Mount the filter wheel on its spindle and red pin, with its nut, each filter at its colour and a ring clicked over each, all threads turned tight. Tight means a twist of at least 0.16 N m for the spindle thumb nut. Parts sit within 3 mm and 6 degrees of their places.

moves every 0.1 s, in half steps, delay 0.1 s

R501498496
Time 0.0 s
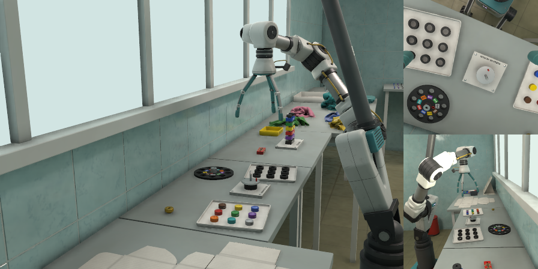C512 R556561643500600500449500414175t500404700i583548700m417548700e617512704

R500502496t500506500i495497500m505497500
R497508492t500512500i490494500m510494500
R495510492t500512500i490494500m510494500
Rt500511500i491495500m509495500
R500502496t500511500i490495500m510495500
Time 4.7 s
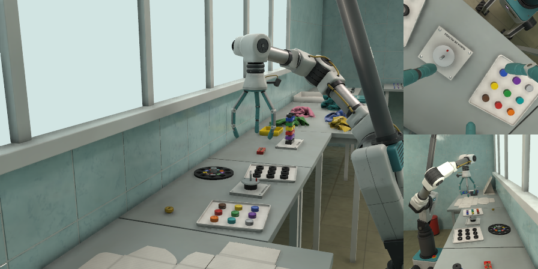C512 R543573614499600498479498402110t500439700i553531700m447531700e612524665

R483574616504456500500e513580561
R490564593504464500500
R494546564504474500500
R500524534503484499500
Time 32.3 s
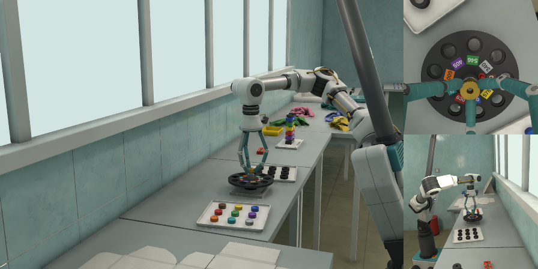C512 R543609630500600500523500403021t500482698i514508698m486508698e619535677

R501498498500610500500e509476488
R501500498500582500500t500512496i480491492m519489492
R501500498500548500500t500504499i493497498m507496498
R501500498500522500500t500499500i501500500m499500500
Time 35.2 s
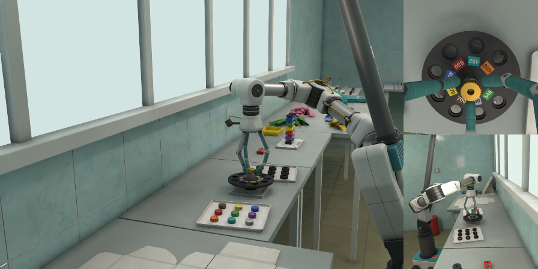C512 R543609631500600500565500576035t500476699i521512699m479512699e615548681

R501498498500370500500
R501498496501370498500
R501498496500370500500
R501498496500370500500e495526507
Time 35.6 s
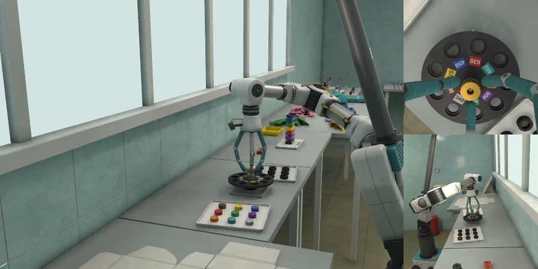C512 R543609631500600500493500600035t500476699i521512699m479512699e614552682

R501498498500368500500
R501498498500368500500
R501498496500368500500e494522504
R499500497500370500500
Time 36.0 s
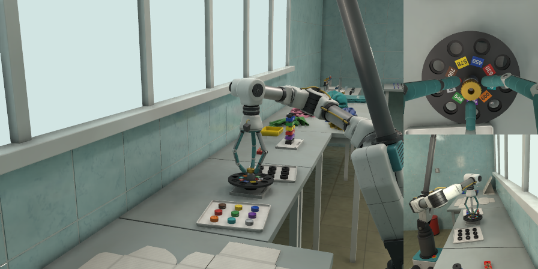C512 R543609631500600500425500566035t500476699i521512699m479512699e612555683

R501498496502374501500
R501498496502394501500
R501498498502420501500e497510501
R501498498500452500500
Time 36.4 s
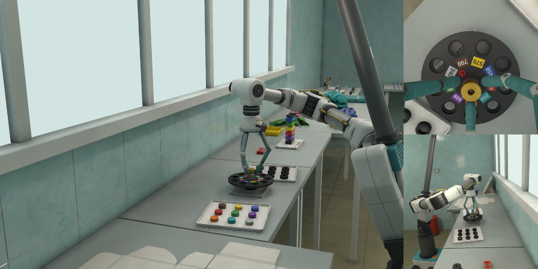C512 R543610631500600500400500508035t500476699i521512699m479512699e611559683

hold
hold
hold
hold
Rt500505500i497498500m504498500
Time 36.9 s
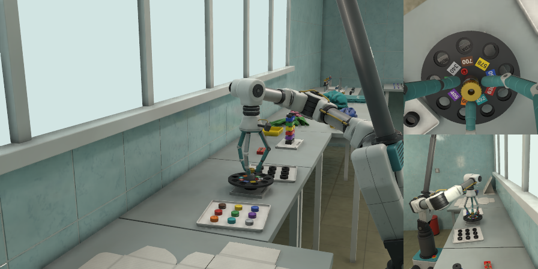C512 R543610631500600500401500487035t500476699i521512699m479512699e611559684

hold
Rt500505500i497498500m504498500
Rt500505500i497498500m504498500
Rt500505500i497498500m504498500
Rt500501500i500500501m501499500
Rt500508497i490494497m510494496
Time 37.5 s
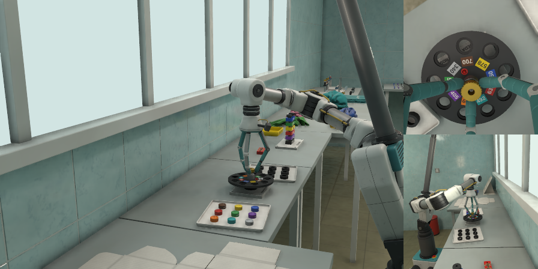C512 R543610631500600500401500487025t500482700i517510700m484509700e611559684

Rt500516494i480489492m520488492
Ri481489492m519489492
hold
R499496497500516500500m519490493
R499496497500542500500i481489492m520490492
R500496496500574500500t500516494m520489492
R500496496500602500500i480489492e506488500
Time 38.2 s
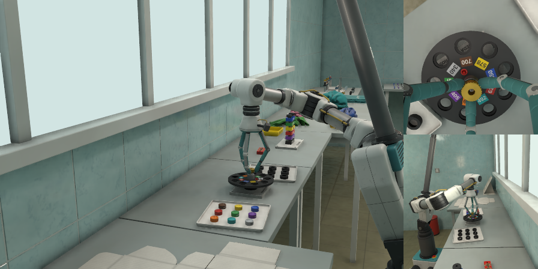C512 R543610631500600500400500496022t500483699i516509699m485509699e611559683

R500496496500620500500t500518494i477489491m520486491
R499496497500628500500t500520493i475488490m523484490
R499496497500630500500i474488489m524484489e511484500
R501496498500630500500m524484489
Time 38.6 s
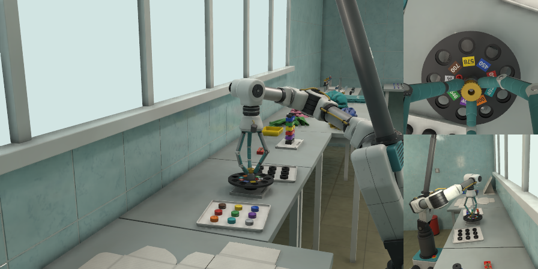C512 R543610631500600500418500557022t500484699i516508699m486509699e612557683

R501496498502632501500
R501496498502632501500e508480497
R501496498500632500500
R501496498500630500500
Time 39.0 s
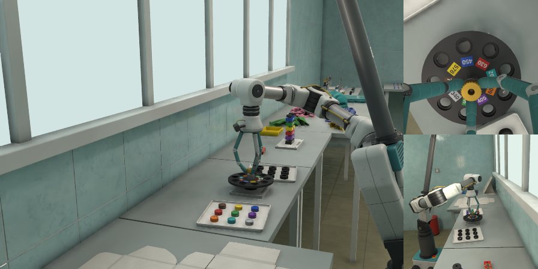C512 R543610630500600500482500598022t500483699i516508699m486509699e613553683

R500496500500630500500e510482497
R501496498502630501500
R501496498502632501500
R501496498502632501500e510478495
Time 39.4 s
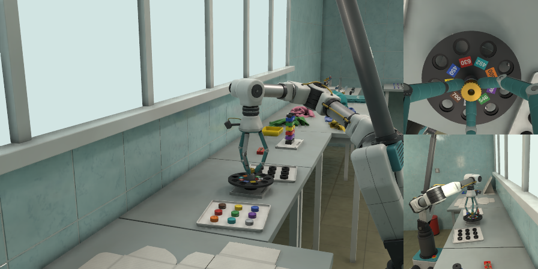C512 R543610630500600500556500583022t500483699i516508699m486509699e614549682

R502496501500632500500
R503494499500630500500i474488489m524483489
R503496499500630500500e513478494
R503496499500630500500
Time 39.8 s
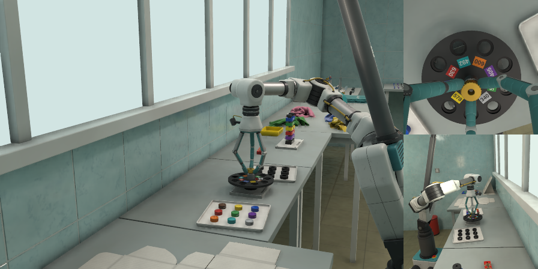C512 R543610630500600500598500520022t500483699i516509699m485509699e616545681

R503494499502632501500
R503494499502632501500e510474491
R503494497500632500500
R503494497500630500500
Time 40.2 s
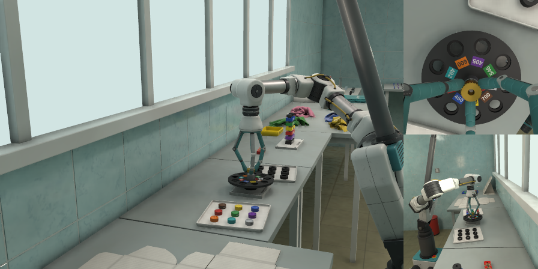C512 R543610631500600500589500454022t500484699i515509699m485508699e617541679

R503494497500630500500e511472489
R501494496500630500500
R501494496500630500500
R501494496500630500500
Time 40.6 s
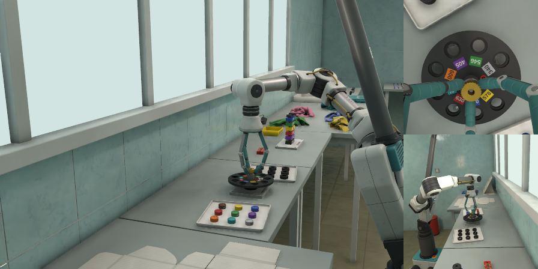C512 R543610631500600500522500402022t500484699i515509699m485508699e619536677

R501494496500618500500
R501494496500596500500e505478487
R501494496500564500500t500510497i487493495m513492495
R501494496500534500500t500501500i499500500m500500501
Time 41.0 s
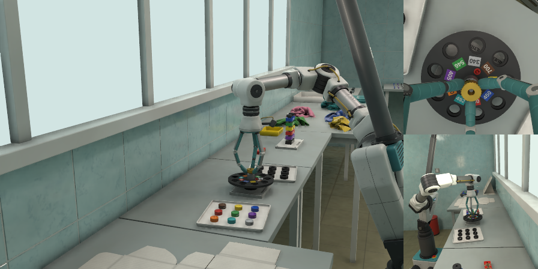C512 R543610631500600500453500412022t500484699i515509699m485508699e620531675

Rt500499500i501501500m499500500
Rt500499500i501501500m499500500
Rt500498499i501501499m499500499
Rt500498500i502501500m498501500
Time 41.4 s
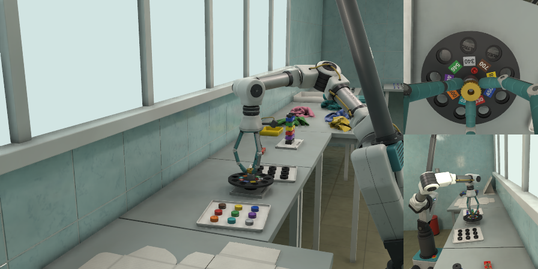C512 R543610631500600500440500420027t500481699i517510699m483510700e621530674

R501498498t500496500i503502500m497502499
Rt500497500i502501500
Ri502501500m498501500
Rt500499500
R501498498500484500500t500499501i501500501
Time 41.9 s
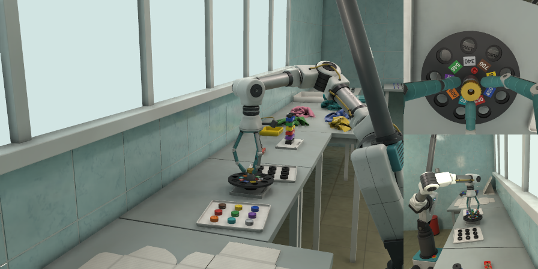C512 R543610631500600500441500420034t500477699i520512699m479512699e621530674

R501498498500456500500i501500501
R501498498500420500500t500499500
R501498498502392501500
R501498496502372501500e490532515
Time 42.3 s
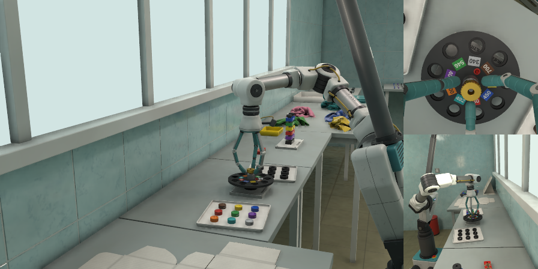C512 R543610631500600500467500406036t500476699i521512700m479512699e620532675

R501498496502364501500
R501498496500362500500
R501498498501362498500e488534515
R501498498501362498500
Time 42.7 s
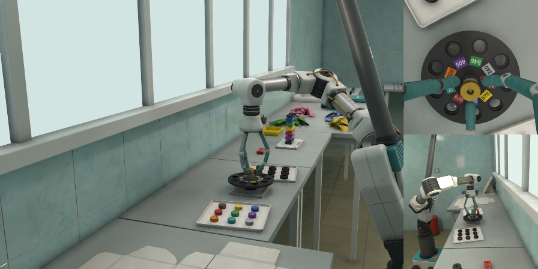C512 R543610631500600500535500406036t500476699i521512700m479512699e619537678

R500496496500362500500
R501498496500362500500e493530512
R501498498500360500500
R501498498502360501500
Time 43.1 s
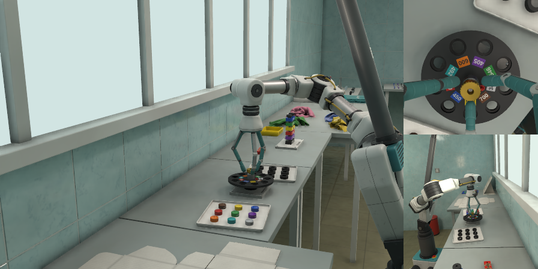C512 R543610631500600500596500471036t500476699i521512700m479512699e617542680

R500496496500360500500e492530510
R501498496500362500500
R501498496500362500500
R501498498500362500500e496526509
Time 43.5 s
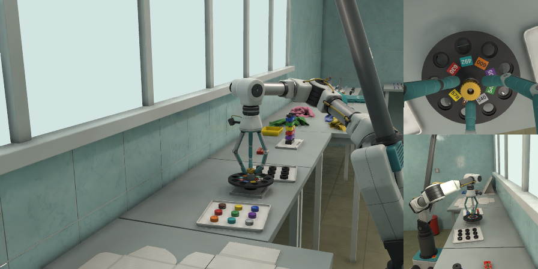C512 R543610631500600500586500551036t500476699i521512700m479512699e615547681

R501498498500360500500
R501496498500360500500
R501498496500362500500e495524507
R500498496500362500500
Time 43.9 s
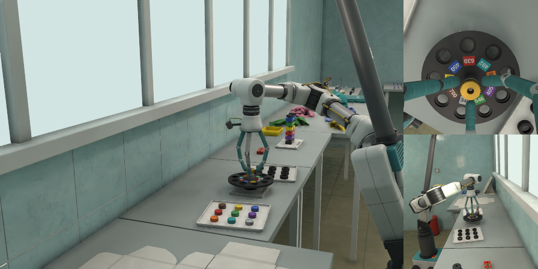C512 R543610631500600500520500598036t500476699i521512700m479512699e614551682

R501498496502362501500
R501498496502360501500
R501500498500360500500e493528506
R501498498501374498500
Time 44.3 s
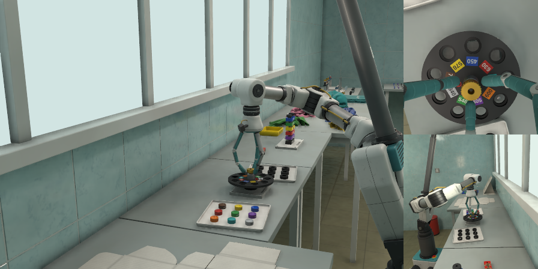C512 R543610631500600500451500587036t500476699i521512700m479512699e613555683

R501496498501400498500
R500496496500434500500
R499498497500464500500
R501498498
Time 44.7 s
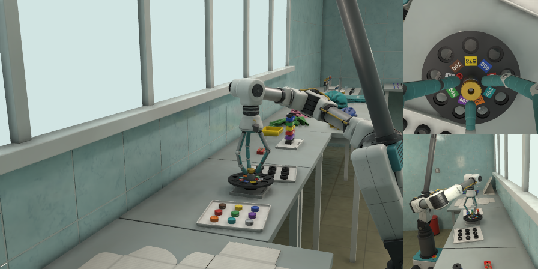C512 R543610631500600500407500538036t500476699i521512700m479512699e611557683

hold
hold
Rt500502500i497499500m503499500
Rt500504500i495497500m504498500
Rt500504500m504498500
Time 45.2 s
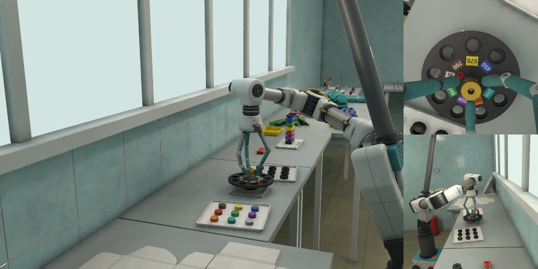C512 R543610631500600500406500534036t500476699i521512700m479512699e611558683

Rt500504500i496497500m504498500
Rt500504500i499500500m504498500
Rt500504500m504498500
Rt500502499i494497498m504497498
Rt500509496i484491494m513492494
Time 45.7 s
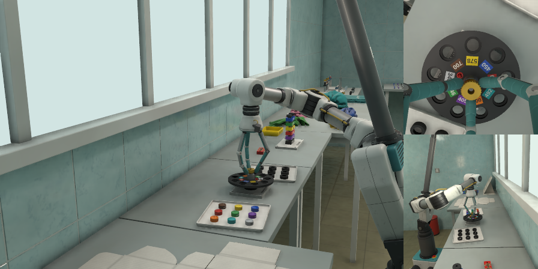C512 R543610631500600500406500535025t500482699i517510700m485509700e611558683

R501498496500506500500t500514495i478487492m519489492
R501498496500530500500i480488492
R501496496500562500500e506490500
R501496496500596500500
R501496496500620500500
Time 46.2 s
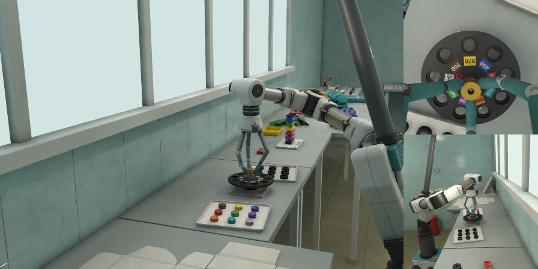C512 R543610631500600500412500548022t500483698i516509699m486509699e611557683

R501496496500632500500i480490492e511484500
R501496496500638500500
R501496498502638501500
R501496498502640501500e510480497
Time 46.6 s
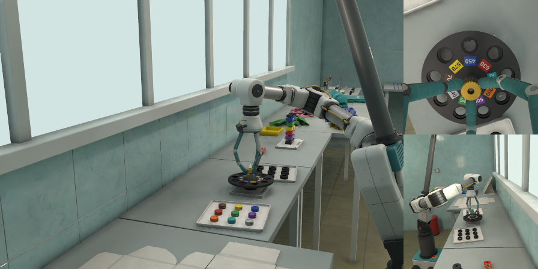C512 R543610631500600500468500595022t500483698i516509699m486509699e613554683

R501496498500638500500
R501496498500640500500e510476495
R501496498500638500500
R501496498502640501500
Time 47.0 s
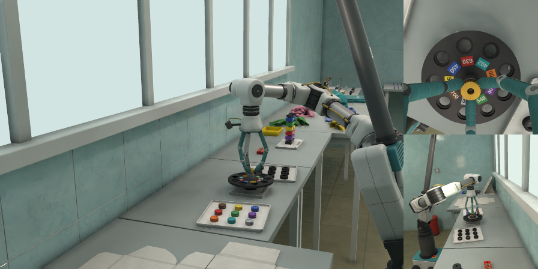C512 R543610631500600500548500588022t500482698i515509699m486508699e614550682

R501496498502640501500t500516495i478488492m521488492e510478495
R501496498501640503500t500518494i476487490m523487490
R501496498500638500500t500520493i474485488m526485488
R501496498500638500500e511476494
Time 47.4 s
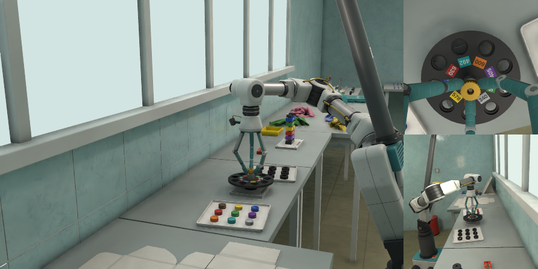C512 R543610631500600500594500534022t500482698i515509699m485508699e616546681

R501496498500638500500t500513496i482490493m519490493
R501496498502640501500t500515495i480488492m522488491
R501496498502640501500t500517494i477486490m524487490e510474491
R501496498500640500500t500520493i474485488m527485488
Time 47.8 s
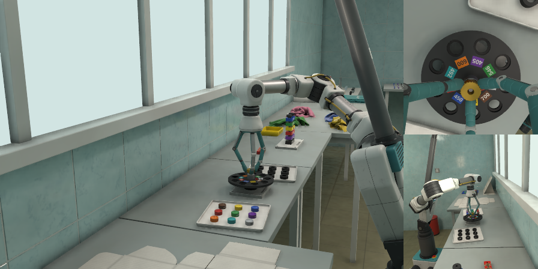C512 R543610631500600500584500446022t500483698i515509699m485508699e617541679

R501496498500638500500t500519493
R503496499500638500500e513472490
R501496498500638500500
R501494496502636501500t500512497i482489493m519489493
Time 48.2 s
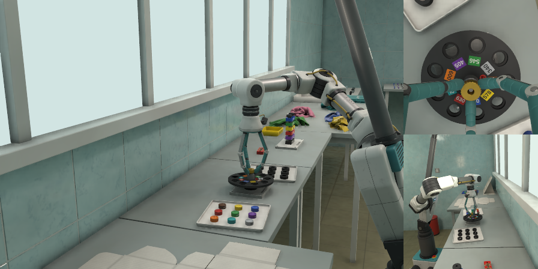C512 R543610631500600500527500404021t500483698i515509699m485509699e619536677

R501496496500614500500t500514496i479487491m522487491
R501496498500586500500t500509498i486491495m514492495
R503496499500550500500t500504499i495497499m505497499e508486495
R503496499500524500500t500500499i500501500m499500500
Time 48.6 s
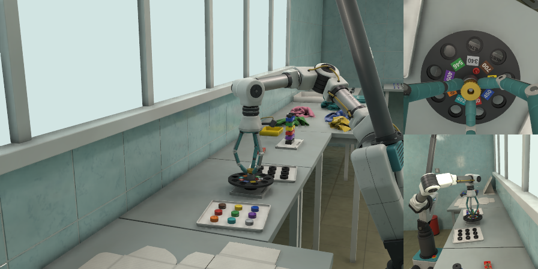C512 R543610631500600500454500411022t500483698i515508699m485509699e620532675

Rt500499500i500501500m499500500
R501496496t500498499i501501499m499500499
Rt500498500i501501499m499500499
Rt500497500i502501500m497501500
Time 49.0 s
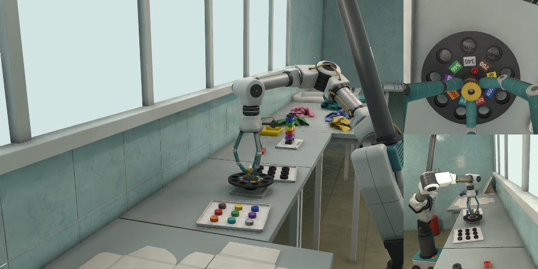C512 R543610631500600500440500420027t500481698i517510700m483511699e621530674

Rt500499500i502501500m498501500
R501498498502496501500t500499500i503501500m497501500
R501498498502472501500t500499501
R501498496500442500500t500498501
R500498496500410500500t500498501
